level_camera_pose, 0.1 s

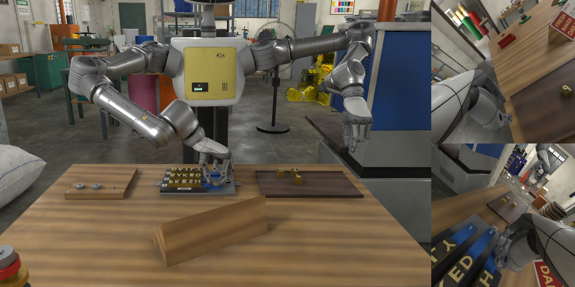R 3 435 888, 0 100 1, 99 -1 15, 21, tips 15 32 135, 27 69 137, 7 70 136, -11 46 60. L 419 346 948, 0 100 0, -6 0 100, 14, tips 15 -29 134, 16 -73 136, 7 -47 80, -11 -43 71. Base. Camera 478, 0 34 94, 100 0 0
R501609472500600501599499515021t500500500i500500500m500500500r500500500 L605586487500600500494500600014t500500500i500500500m500500500r500500500 B500500500

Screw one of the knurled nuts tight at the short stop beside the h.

R501609472501600501579499561023t500497499i499501499m500501499 L605587487500600500494500600014
